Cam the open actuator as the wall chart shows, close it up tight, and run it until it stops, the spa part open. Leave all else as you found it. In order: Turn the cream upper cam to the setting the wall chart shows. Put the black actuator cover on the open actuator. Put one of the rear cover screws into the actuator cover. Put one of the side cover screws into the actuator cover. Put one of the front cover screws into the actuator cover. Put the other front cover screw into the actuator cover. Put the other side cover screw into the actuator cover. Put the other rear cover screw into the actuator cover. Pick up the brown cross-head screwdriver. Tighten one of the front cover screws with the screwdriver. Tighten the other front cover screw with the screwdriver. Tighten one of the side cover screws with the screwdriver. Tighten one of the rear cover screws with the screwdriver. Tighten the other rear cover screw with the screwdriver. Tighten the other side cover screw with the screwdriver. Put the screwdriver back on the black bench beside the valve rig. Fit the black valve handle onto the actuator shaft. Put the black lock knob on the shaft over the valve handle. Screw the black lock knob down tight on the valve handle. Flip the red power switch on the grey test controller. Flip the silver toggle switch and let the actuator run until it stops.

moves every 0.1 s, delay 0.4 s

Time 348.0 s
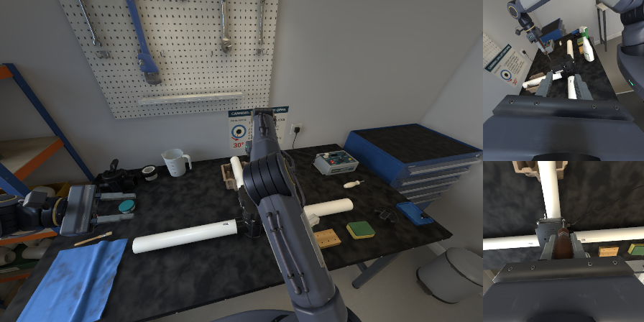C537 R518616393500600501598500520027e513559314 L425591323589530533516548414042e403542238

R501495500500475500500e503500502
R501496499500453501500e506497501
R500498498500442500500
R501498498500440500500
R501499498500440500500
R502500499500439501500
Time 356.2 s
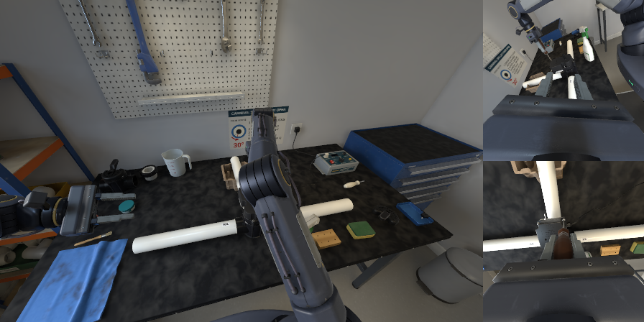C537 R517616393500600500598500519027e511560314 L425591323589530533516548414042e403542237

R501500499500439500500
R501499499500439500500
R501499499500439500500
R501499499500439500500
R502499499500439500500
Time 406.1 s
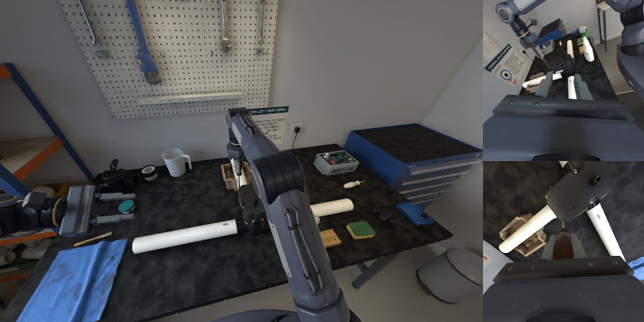C537 R496615389501600500488500401027e517555313 L425591323589530533516548414042e403542237

R501499499500439500500
R501499499500438500500
R501499499500439500500e508501504
R501499499500442501500
R501499499500464501500
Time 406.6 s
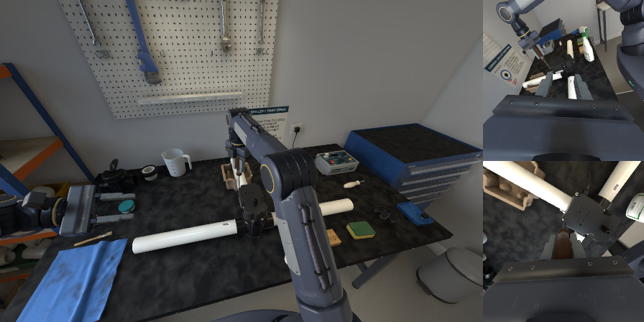C537 R496615388500600500577500436027e522555314 L425591323589530533516548414042e403542237

R501499499500486500500
hold
hold
R502505499
R502510499500503500500
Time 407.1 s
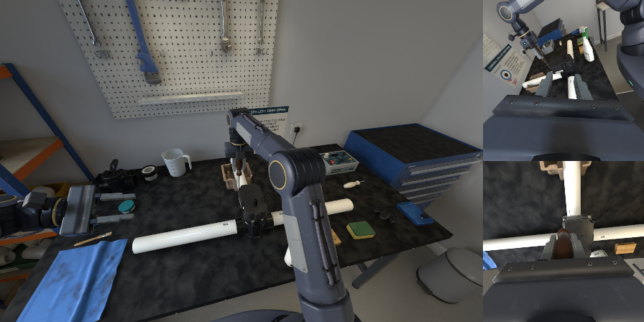C537 R496615388499600500598501519027e526555316 L425591323589530533516548414042e403542237

R502511499500515500500
R501511499500526500500
R501512499500521500500
R501512500499509500500
hold
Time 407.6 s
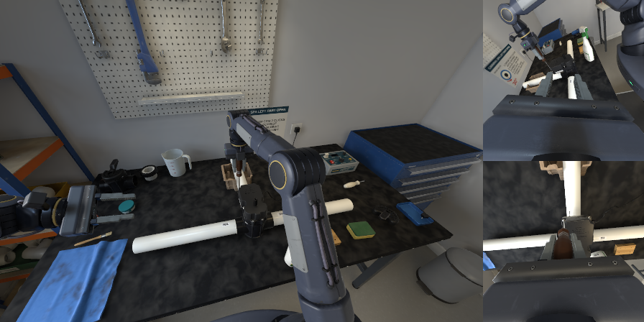C537 R496617389499600501599500512027e526555316 L425591323589530533516548414042e403542238

hold
R501512499499506500500
R501512499500513500500
R501512499499520500500
R501512499499526500500e492501499
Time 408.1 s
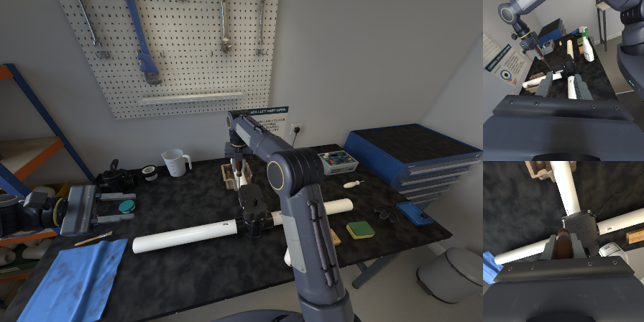C537 R496617389499600501600501494027e526555316 L425591323589530533516548414042e403542238

R501512499499530500500e491501498
R501512499499530500500e492501498
R501512499499530500500
R502512499499531500500
R502512499499530500500
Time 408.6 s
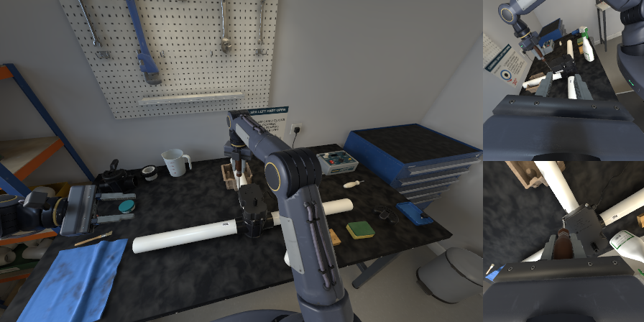C537 R496617389500600501594501465027e524555315 L425591323589530533516548414042e403543238

R502512498499530500500
R502512498499531500500
R501500500500497500500
hold
hold
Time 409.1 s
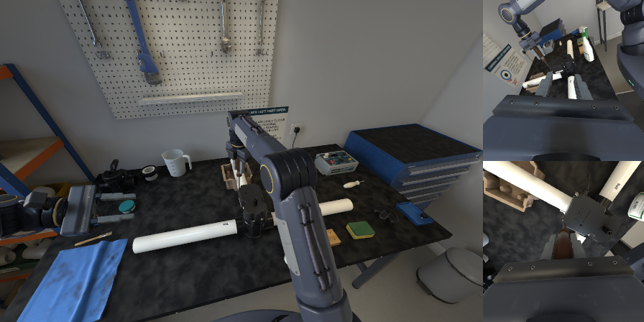C537 R496617389500600502564502423027e521555314 L425591323589530533516548414042e403543238

hold
hold
R501506499500502500500
R501511499499505500500
R501512499499513500500
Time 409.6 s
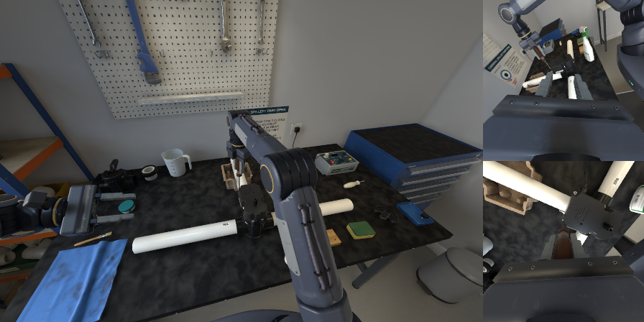C537 R496617388500600501562501422027e522554313 L425591323589530533516548414042e403542238

R502512499499521500500
R502512499499527500500
R502512499499528500500
R502512499499520500500
hold
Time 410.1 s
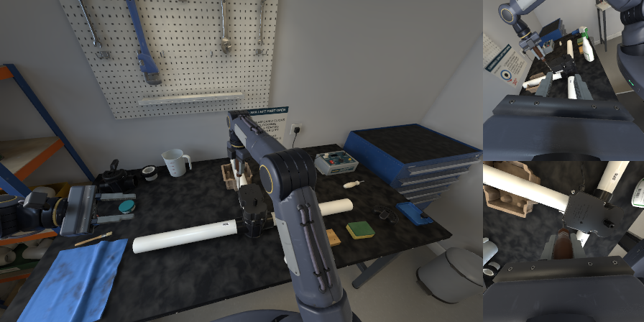C537 R496617389500600502550502413027e521555314 L425591323589530533516548414042e403542238

hold
R501497499499501500500
R501481498500498500500e498498497
R502465494501490500500
R503460486501479500500
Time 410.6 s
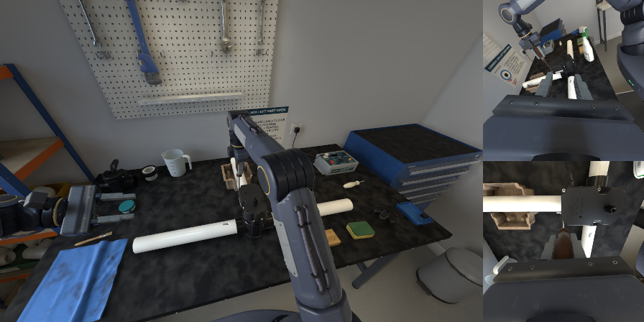C537 R496617389500600502527502404027e520554313 L425591323589530533516548414042e403542238

R506473477500463500500
R507489471500450499500
R507498468500444499500
R507500467499442499500
R507500468499442500500e523486481
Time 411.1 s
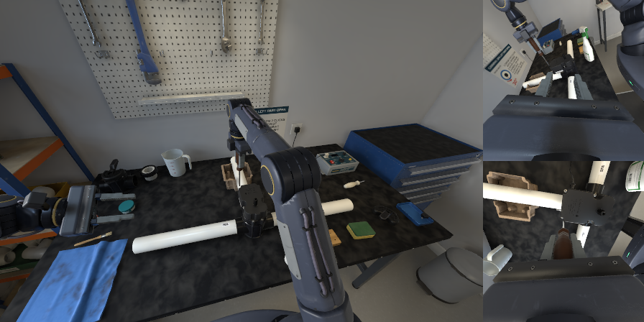C537 R497604384499600502554502416027e523550308 L425591323589530533516548414042e403542237

R507502470499444500500
R506508476500458500500
R504514484500475500500
R502515492500488500500
R501512497
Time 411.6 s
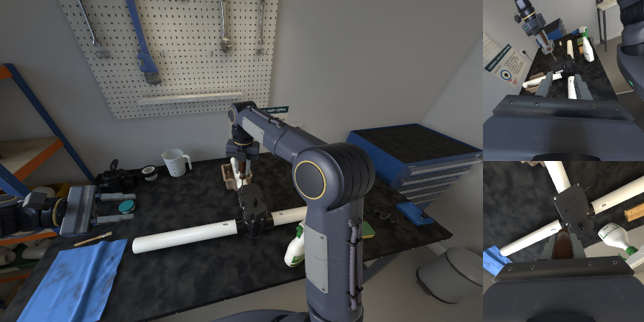C537 R500604369499600501600501493027e533542299 L425591323589530533516548414042e403542237

R501507498
hold
hold
hold
hold
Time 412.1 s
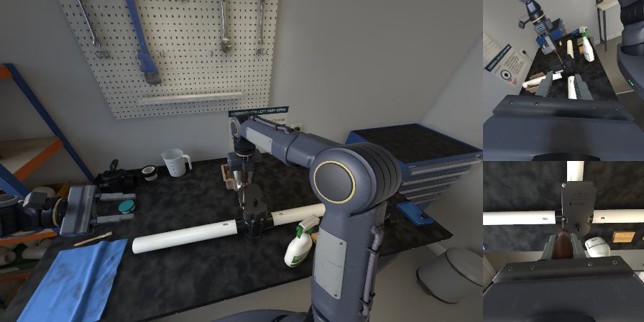C537 R501610364499600500596501526027e539540295 L425591323589530533516548414042e403542238

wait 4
R501505500
R501509500499500499500
R501511500
R501510500500504500500
R501509499501524500500
R501508498500547500500
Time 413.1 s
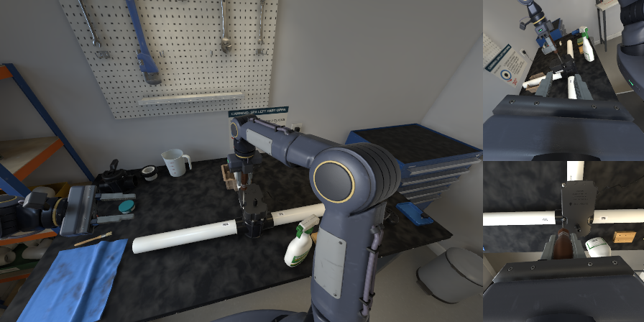C537 R501612364499600500597501526027e539540295 L425591323589530533516548414042e403542238

R501509499500559500500e486499495
R502509499499561500500e484499494
R502509498499561500500e484500494
R502509498500563500500e485500494
R501509498499562500500e484501495
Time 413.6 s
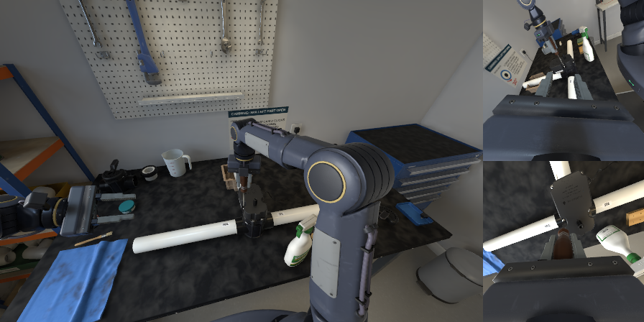C537 R501615364500600501598500482027e537540296 L425591323589530533516548414042e403542238

R502509498499563500500e482501495
R502509498499563500500
R501509498499563500500
R501509498499562500500
R501509498499563500500e476504495
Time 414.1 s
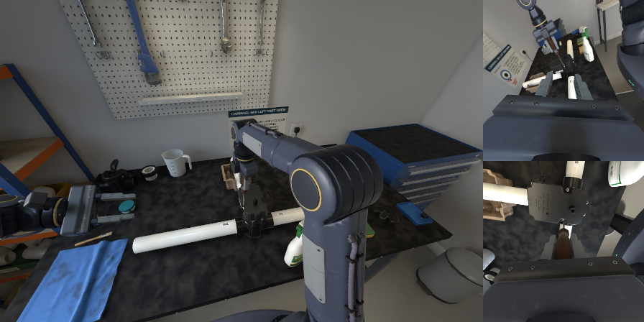C537 R501614364499600501530501405027e530539292 L425591323589530533516548414042e402542238

R502509498499563500500e474505495
R501509498499563500500e474507496
R502509498499563500500e475508497
R502509498499562500500e474509497
R502509498499563500500
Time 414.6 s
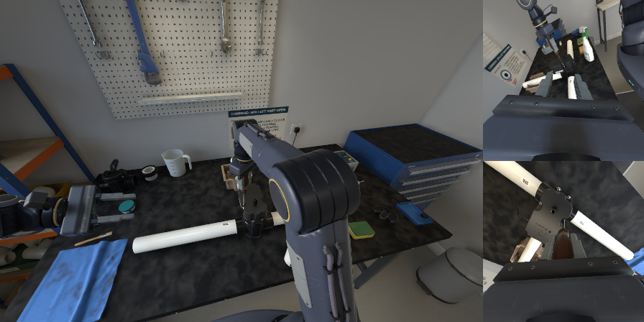C537 R501615364500600501422501438027e519540289 L425591323589530533516548414042e403542238

R501509498499563499500
R501509499499562499500
R502509499499563500500e471515500
R502509498499562500500e471517500
R502509498499563499500e472518500
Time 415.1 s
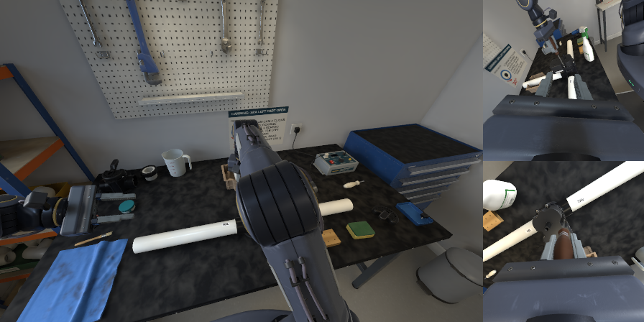C537 R501615364500600501405499532027e509543287 L425591323589530533516548414042e403542238

R501509498499563499500e474519501
R502509498499563499500e475520502
R502509498499563500500e475521503
R502509498499563500500
R501509498498562499500
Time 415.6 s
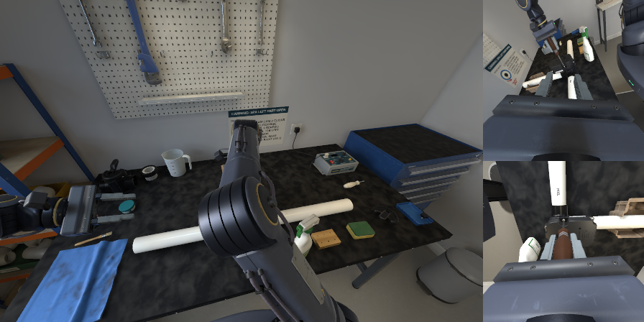C537 R501615364500600501485499599027e497549286 L425591323589530533516548414042e403542238

R501509499498563499500
R502509499498563500500e480524506
R502509498499559500500e481523506
R501509498499539499500
hold
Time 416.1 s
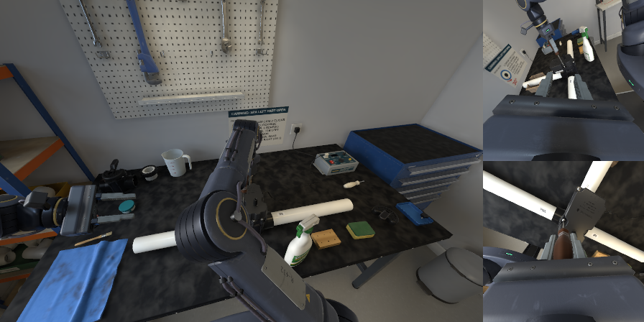C537 R501615364499600501581500558027e487558287 L425591323589530533516548414042e403542238

hold
hold
hold
R502502499
R501496500499496500500
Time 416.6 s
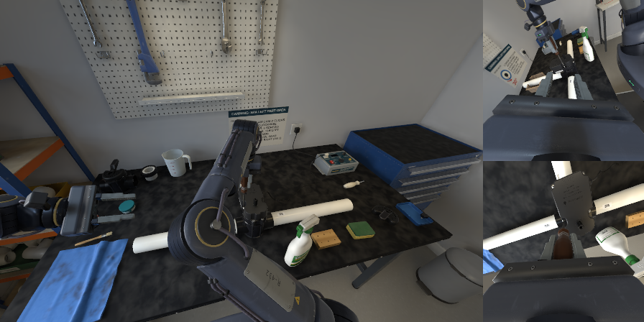C537 R501615364500600501600500496027e481565289 L425591323589530533516548414042e403542238

R501495500499475500500
R501496499500453500500
R501498498501442500500e513484496
R501499498501441500500
R501499499500440500500
R502499499500439500500e518483499
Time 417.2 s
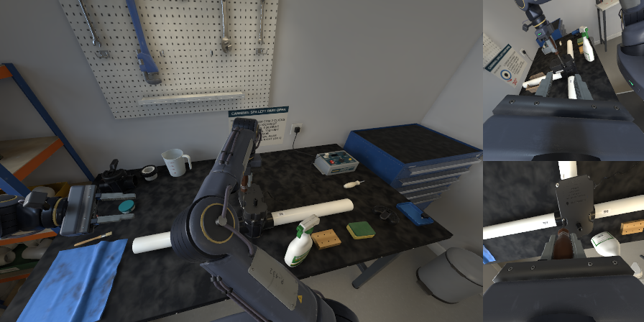C537 R501614364500600500595500530027e484561288 L425591323589530533516548414042e403542237

R502499499500439501500
R501499499500440501500
R502499500500440500500e520487501
R502499499500441500500
R501499499500440500500
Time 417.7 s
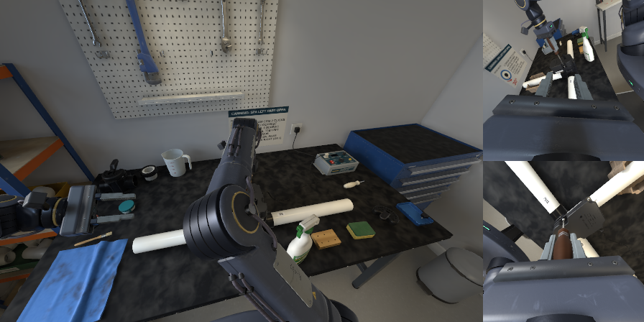C537 R501614364500600500528500596027e491554286 L425591323589530533516548414042e403542238

R501499499500440500500e522488502
R502499499500439500500
R502499499500440500500e521491503
R501499499500440501500
R501500500500439500500
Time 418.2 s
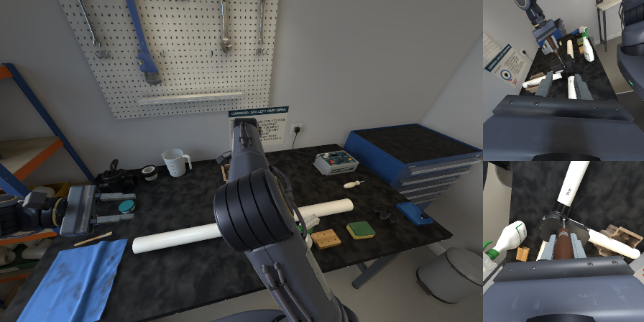C537 R501614364500600499428501569027e502546286 L425591323589530533516548414042e403542238

R501500500500439500500e520495505
R501499499500440500500
R501499499500440500500
R501499499500440501500e518497505
R501499499500440501500
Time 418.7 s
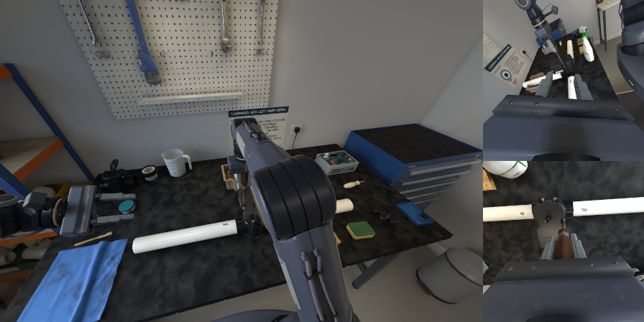C537 R501614364501600500406501467027e514542288 L425591323589530533516548414042e403542238

R501499499500438500500
R501499499501440500500
R501499499500439500500e514500506
R501499499500440500500
R501500499500440500500
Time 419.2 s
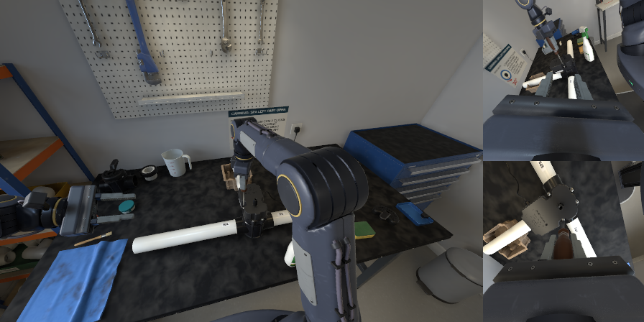C537 R501614364500600500486500401027e524540290 L425591323589530533516548414042e403542238

R501499499500439501500e512501506
R501499499500439501500
R500499499500440500500
R501500499500443500500
R501499499500463500500
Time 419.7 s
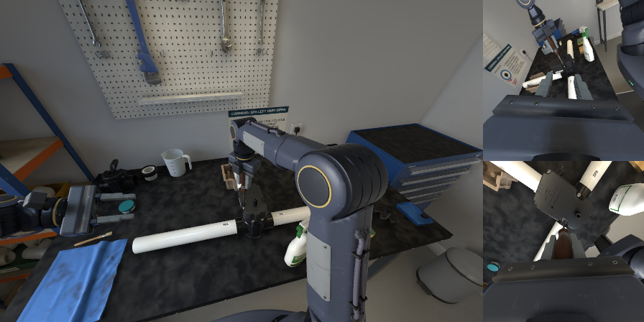C537 R501614364500600500582500442027e533540293 L425591323589530533516548414042e403542238

hold
hold
hold
R501504499501500501500
R501508498501503501500
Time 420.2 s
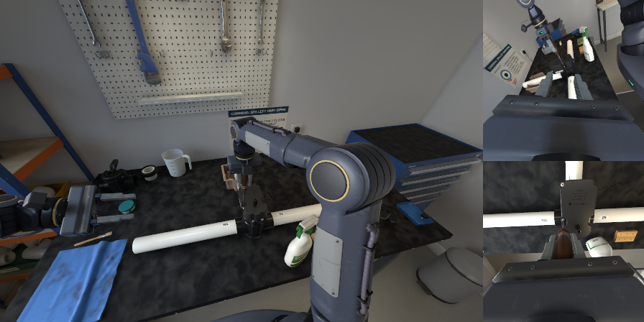C537 R501614364500600500597500526027e538540296 L425591323589530533516548414042e403542237

R501508498500524501500e493499497
R501508498500547500500
R501509499499559500500
R501509499499562500500
R502509498499562500500e484500495
R502509498499562500500e482500494
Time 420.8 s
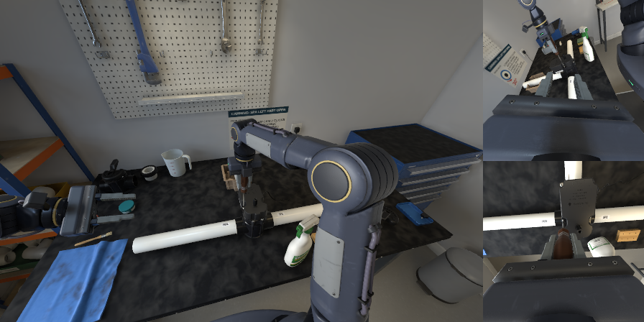C537 R501615364499600501599501513027e538540296 L425591323589530533516548414042e403542238

R502509498499562500500e482501494
R502509498499563500500e481502495
R502509498499564500500
R502509498499563500500
R502509498499562500500
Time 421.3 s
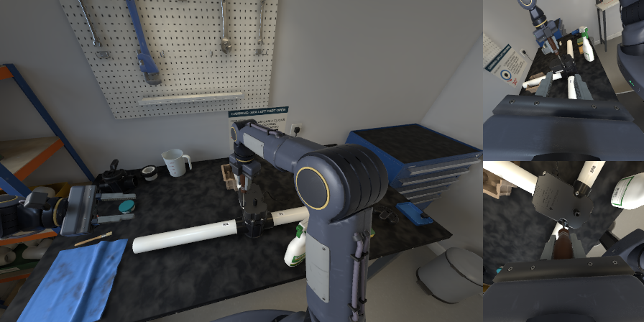C537 R501615364500600502551502414027e529539292 L425591323589530533516548414042e402543238

R502509498498562499500e475505496
R501509498498564499500e472506496
R501509498498563499500e473507496
R502509497499562500500e474508497
R502509497499563500500
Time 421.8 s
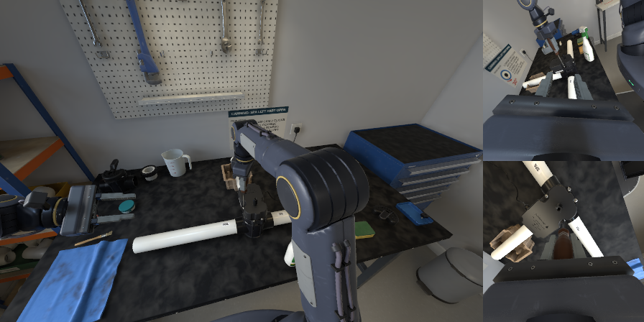C537 R501615364500600502456501410027e523540290 L425591323589530533516548414042e403542238

R502509497499564500500
R502509498498562500500
R502509498498562500500e472515500
R502509498498562499500e470517500
R501509497498563499500e471517500
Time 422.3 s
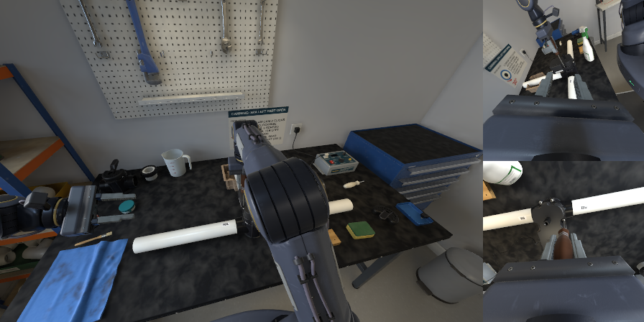C537 R501615364500600501401500511027e509543286 L425591323589530533516548414042e403543238

R502509497498562499500e474517501
R502509497498563499500e474519501
R502509497498562500500e475520502
R501509498498563500500
R501509498498562500500
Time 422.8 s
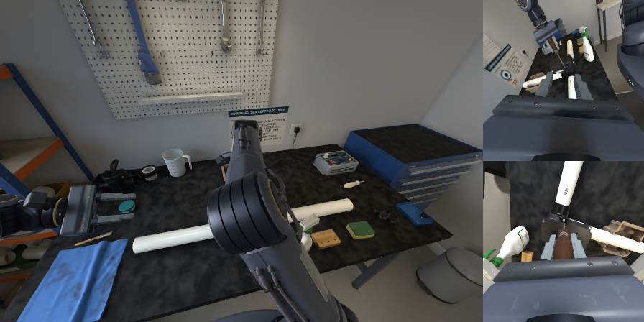C537 R501615364499600500454499589027e499548286 L425591323589530533516548414042e403542238

R501509498498563500500
R501509498498562500500e479523505
R501509498498563500500e478525506
R501509498498559500500e482523506
R502509498498539500500
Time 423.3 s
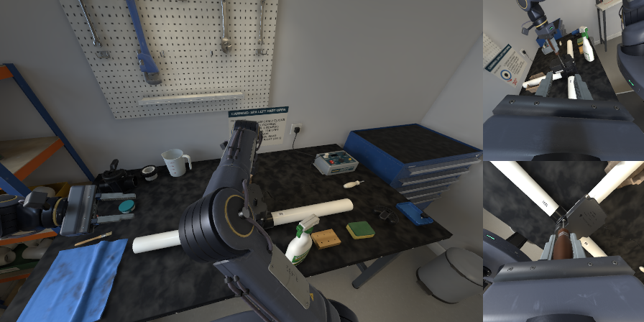C537 R501615364499600501558500581027e488556286 L425591323589530533516548414042e403542238

R502508498498516500500
hold
hold
R501502499
R500496500499496499500
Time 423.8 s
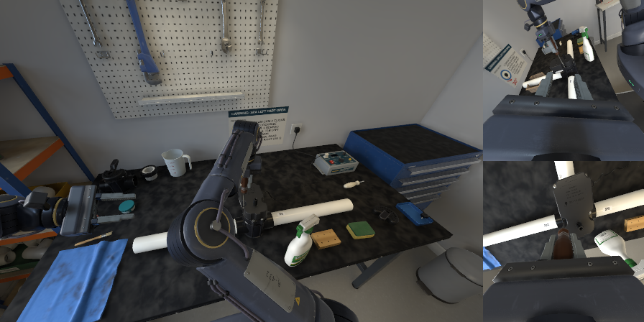C537 R501615364499600502600501497027e481565288 L425591323589530533516548414042e403542238

R500495500500475500500
R501495498500453500500e511485497
R501498498500442500500e513484497
R501499499500439500500
R501499499500440501500
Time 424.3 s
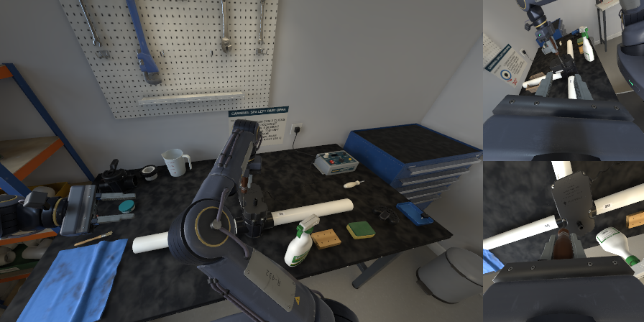C537 R501615364499600501600501498027e481565288 L425591323589530533516548414042e403542238

R502499498500439501500e518483498
R502499498501440500500
R501500499501439500500
R501499499500439500500e521486502
R502499499499439500500
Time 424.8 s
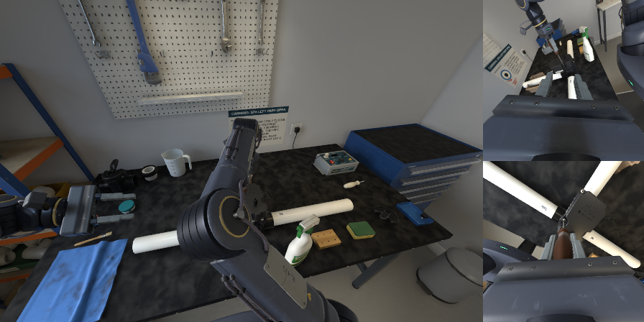C537 R501614364499600500558501582027e489556286 L425591323589530533516548414042e403542238

R502499499500439500500
R502499499500440501500e520489502
R502499499500441500500
R501500499500440500500
R501499500500439500500
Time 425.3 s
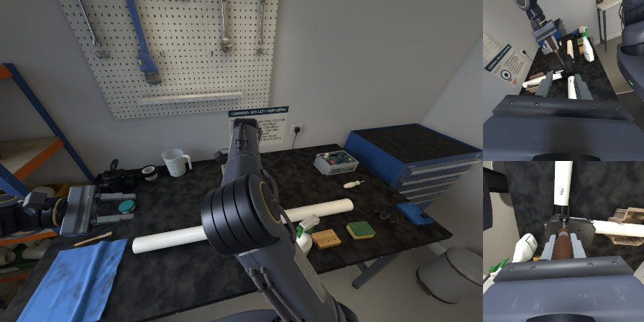C537 R501614363500600499453501588027e499548286 L425591323589530533516548414042e403542238

R502499500500441500500e520493505
R502499500500440500500
R502500499500438500500
R501499499500439501500e520496504
R501499499500439501500
